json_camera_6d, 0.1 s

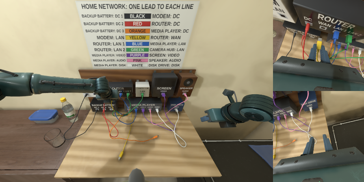R 343 137 461, 0 43 90, 100 0 0, 30. L -157 59 602, -3 37 93, 100 -3 5, 14. Base. Head 0 34. Camera 590, 0 -83 -56
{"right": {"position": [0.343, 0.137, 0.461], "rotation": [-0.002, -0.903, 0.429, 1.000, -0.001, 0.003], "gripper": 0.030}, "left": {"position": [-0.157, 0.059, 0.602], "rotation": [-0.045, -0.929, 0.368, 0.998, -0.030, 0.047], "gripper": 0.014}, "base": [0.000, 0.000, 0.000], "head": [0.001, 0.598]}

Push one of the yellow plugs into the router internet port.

{"right": {"position": [0.343, 0.137, 0.461], "rotation": [-0.002, -0.903, 0.429, 1.000, -0.001, 0.003], "gripper": 0.030}, "left": {"position": [-0.157, 0.047, 0.615], "rotation": [-0.016, -0.932, 0.361, 1.000, -0.011, 0.018], "gripper": 0.000}, "base": [0.000, 0.000, 0.000], "head": [0.001, 0.597]}
